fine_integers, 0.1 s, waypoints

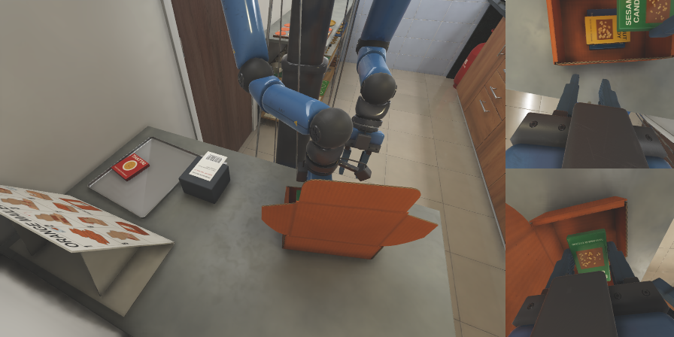R 441 110 122, 0 -1 -100, -99 -13 0, 55. L 316 206 123, 42 -4 -90, -8 -100 0, 35. Base. Camera 816 76 610, -65 -21 -73, -29 96 -2
44114,10956,12193,23589,-20639,24,5455,31599,20554,12264,30430,-1223,6798,3457,0,0,0

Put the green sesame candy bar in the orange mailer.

44116,15127,11060,23835,-20459,-7,5172,31601,20512,12280,30428,-1119,6762,3457,9,20,-2
